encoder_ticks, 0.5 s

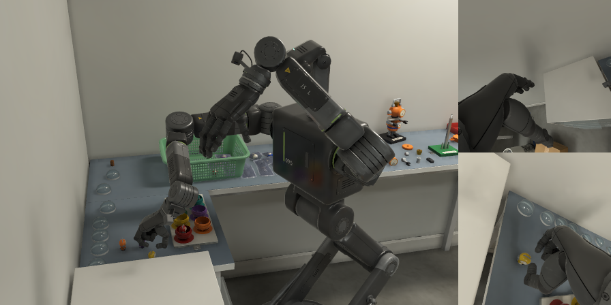R joints 93 22 -108 90 -124 87 -63, 551 -124 50, -1 0 -100, 74 -67 -1, 12, tips 18 28 107, 17 66 107, 7 44 74, -9 40 65, -21 39 59. L joints 129 37 -73 81 86 -106 44, 485 200 516, 0 0 -100, -100 0 0, 96, tips 15 12 123, 21 -106 124, 4 -106 125, -13 -107 122, -28 -104 102. Torso joints 272. Base. Camera 1013 1034 952, -49 -76 -42, -84 54 0
3102,2295,823,3069,633,3039,1326,12,18,28,107,17,66,107,7,44,74,-9,40,65,-21,39,59,3512,2464,1217,2974,3029,847,2552,96,15,12,123,21,-106,124,4,-106,125,-13,-107,122,-28,-104,102,272,0,0,2048

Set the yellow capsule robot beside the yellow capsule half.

3094,2284,819,3047,625,3030,1327,12,17,28,106,17,66,107,7,44,74,-9,41,66,-21,39,59,3512,2464,1217,2974,3030,847,2552,96,15,12,123,21,-106,124,4,-106,125,-13,-107,122,-28,-104,102,272,0,0,2048
